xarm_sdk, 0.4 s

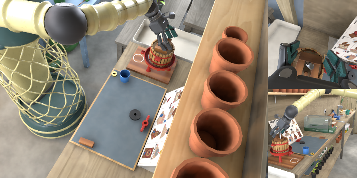R 765 316 224, 63 10 -77, 15 -99 0, 86. Base. Camera 962 -488 1010, -22 49 -84, 86 51 8
arm.set_servo_cartesian([764.9, 315.7, 224.1, 179.7, -39.9, 9.0])
arm.set_gripper_position(654)
base.move(0.0, 0.0, 0.0)

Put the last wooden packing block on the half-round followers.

arm.set_servo_cartesian([748.2, 293.1, 287.8, 179.8, -40.0, 5.5])
base.move(0.1, 0.0, 0.0)
